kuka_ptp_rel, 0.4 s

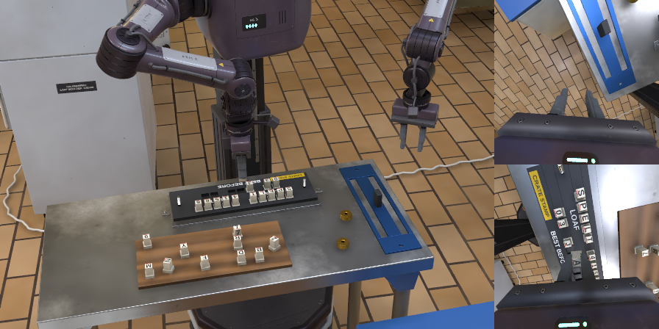R joints 90 40 -119 129 -66 -19 -78, 299 -141 93, 1 1 -100, 95 -30 1, 15. L joints 102 63 -123 113 -67 -4 -85, 405 296 120, 0 0 -100, -68 -73 0, 34. Torso joints 878. Base. Camera 1735 -615 1118, -79 27 -55, 35 94 -4

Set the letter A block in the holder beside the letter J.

R: PTP_REL {A1 -4.50, A2 -1.09, A3 -3.24, A4 -2.11, A5 4.02, A6 -5.06, A7 -8.81}
R: GRIP(0.0)
